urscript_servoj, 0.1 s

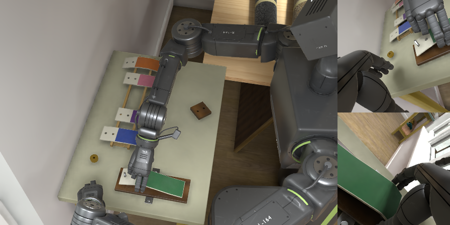R joints 81 20 -94 95 75 -46 -5, 491 82 42, 14 -2 -99, 16 99 0, 67, tips 13 0 105, 20 79 105, 5 79 105, -8 33 55, -18 33 50. L joints 87 44 -94 68 127 -62 -65, 598 197 88, 0 -7 -100, -20 98 -7, 81, tips 13 10 103, 18 -89 104, 3 -90 105, -11 -90 102, -24 -88 86. Torso joints 666. Base. Camera 414 655 1117, 1 -60 -80, -100 -3 1
servoj([1.4143, 0.3445, -1.6480, 1.6644, 1.3164, -0.7999, -0.0808]) # right
rq_move(44) # right
set_thumb([0.013, 0.000, 0.105]) # right
set_index([0.020, 0.079, 0.105]) # right
set_middle([0.005, 0.079, 0.105]) # right
set_ring([-0.008, 0.033, 0.055]) # right
set_little([-0.018, 0.033, 0.050]) # right
servoj([1.5164, 0.7612, -1.6369, 1.1923, 2.2196, -1.0863, -1.1366]) # left
rq_move(0) # left
set_thumb([0.013, 0.010, 0.103]) # left
set_index([0.018, -0.089, 0.104]) # left
set_middle([0.003, -0.090, 0.105]) # left
set_ring([-0.011, -0.090, 0.102]) # left
set_little([-0.024, -0.088, 0.086]) # left
set_torso([0.666])
set_base([0.000, 0.000, 0.0000])

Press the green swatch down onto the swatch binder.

servoj([1.4447, 0.3944, -1.6231, 1.7130, 1.3571, -0.8310, -0.0957]) # right
set_thumb([0.013, -0.001, 0.105]) # right
set_little([-0.018, 0.032, 0.050]) # right
set_base([0.000, 0.000, 0.0001])
